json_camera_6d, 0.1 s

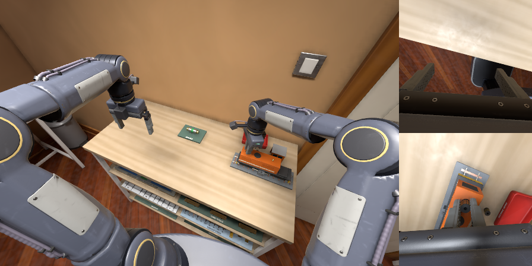R 215 74 721, 0 70 72, -4 -72 69, 16. L -235 -19 600, 0 70 72, 97 18 -17, 110. Base. Camera 683, 0 -69 -72
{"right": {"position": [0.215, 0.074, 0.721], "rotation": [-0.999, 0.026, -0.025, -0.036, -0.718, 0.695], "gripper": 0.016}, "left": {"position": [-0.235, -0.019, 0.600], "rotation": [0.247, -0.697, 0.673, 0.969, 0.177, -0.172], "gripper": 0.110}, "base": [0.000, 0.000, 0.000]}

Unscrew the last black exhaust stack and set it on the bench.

{"right": {"position": [0.214, 0.074, 0.721], "rotation": [-0.849, 0.380, -0.366, -0.528, -0.610, 0.592], "gripper": 0.009}, "left": {"position": [-0.235, -0.019, 0.599], "rotation": [0.246, -0.698, 0.673, 0.969, 0.177, -0.171], "gripper": 0.110}, "base": [0.000, 0.000, 0.000]}
